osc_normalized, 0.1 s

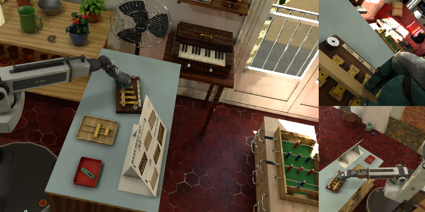R 676 227 80, 1 -2 -100, 100 1 1, 13, tips 15 32 122, 23 61 122, 6 60 123, -8 28 65, -17 31 57. Base. Camera 529 -1177 1584, 17 63 -75, 98 -10 14

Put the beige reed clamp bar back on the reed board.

[0.002, 0.001, -0.009, 0.000, 0.000, 0.000, 0.99, 0.000, 0.000, 0.000, 0.000, 0.000, 0.000, 0.000, 0.000, 0.000, 0.000, 0.000, 0.000, 0.000, 0.000, 0.000, 0.000, 0.000, 0.000]
